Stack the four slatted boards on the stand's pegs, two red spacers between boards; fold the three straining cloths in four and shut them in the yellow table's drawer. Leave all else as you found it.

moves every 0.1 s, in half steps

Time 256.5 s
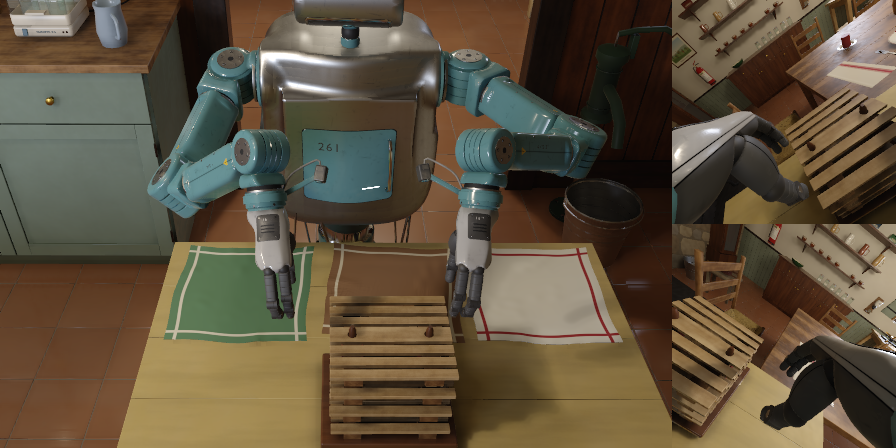C538 R480686444513599499499499400057t515512624i521584626m504583625e428681505 L544685445488599499496500600058t515490625i521417625m504418625e604663514

R471488538502490516500t500505500i500490500m500495500 L441490538500508485500t500491500i500509500m500505500
R480496527502494512500t500504500i500495500m500495500 L456496527500506489500t500496500i500505500m500505500
R492500514501498507500t500504500i500496500m500496500 L479500515t500496500i500504500m500505500
Ri500497500m500498500 L493500506m500501500
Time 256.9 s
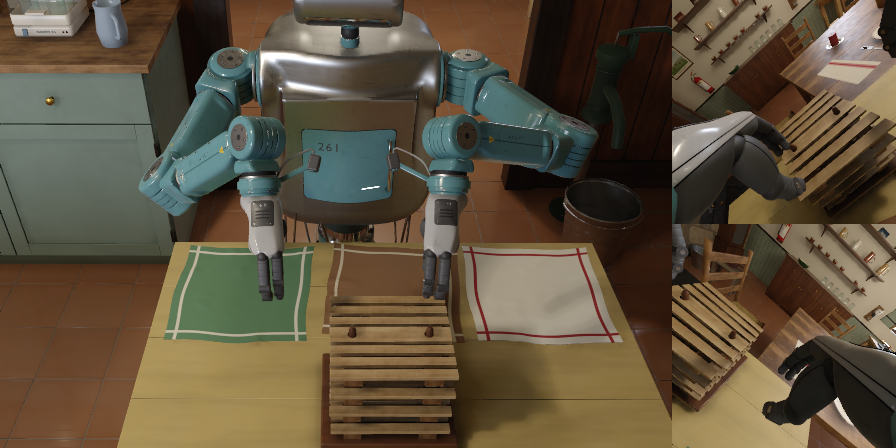C538 R476685449506600500502500400044t515517624i521576626m504576625e424680506 L536684450494600499500501600045t515484624i521424625m504424625e598661511

Rt501512499i500491499m500496499 Lt501489498i500507499m500502499
Rt500501500i500499500m500499500 Lt500499500i500501500m500500501
Ri500502500 Lt500492499i500505500m500504500
Lt499504501i500497501m500500501 B495496500
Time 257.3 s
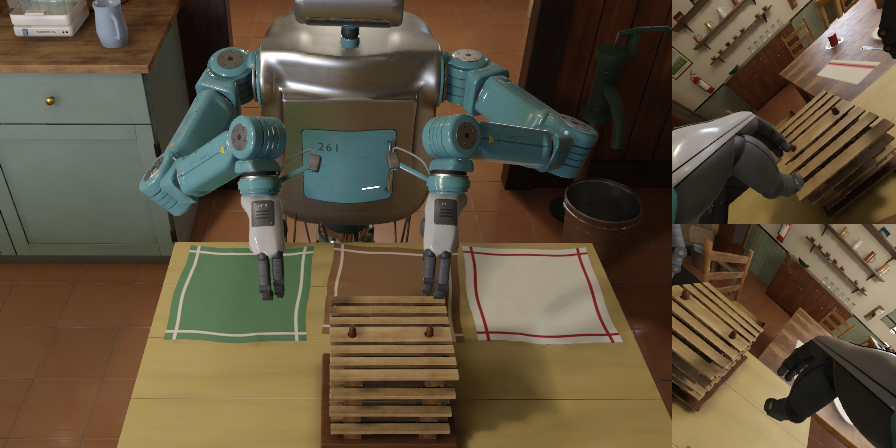C538 R476685449506600500502500400040t515520624i521574625m504575625e424680506 L536684450494600500500500600035t515477624i521428625m504426625e598661511

B487489500
Li500497500m500499500 B478481500
Lt500502500 B470474500
L497498501501500498500 B463469500
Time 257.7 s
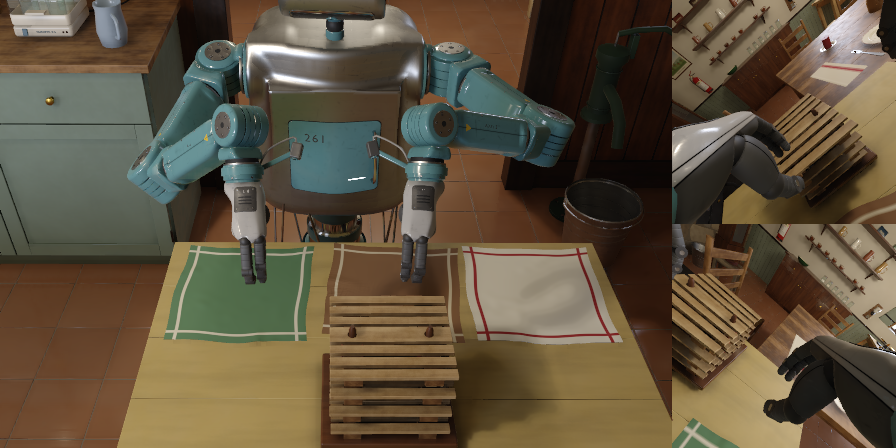C538 R467685460506600500502500400041t515519624i521575625m504575625e417680515 L527684461494600500500500600042t515481624i521425625m504425625e591661520

B458464500
B455461500
B453460500
B453460500
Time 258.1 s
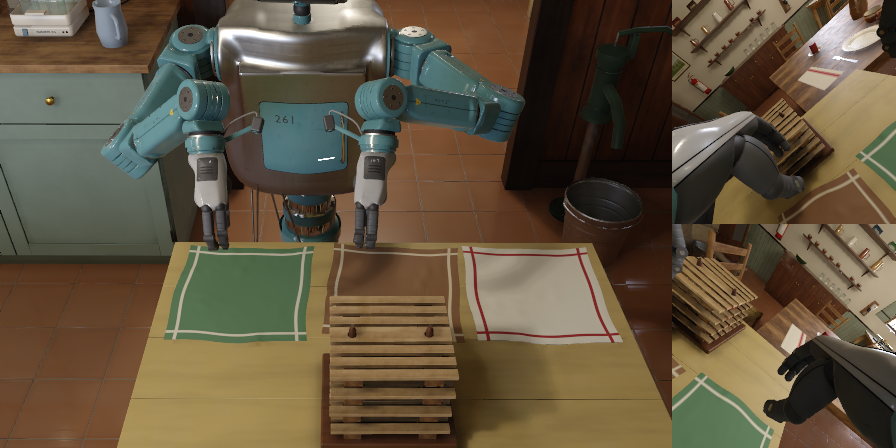C538 R449685480506600500502500400041t515519624i521575625m504575625e399680535 L508684481495600500500500600042t515482624i521425625m504425625e573660540

B454461501
B457463501
B462467500
B469473500
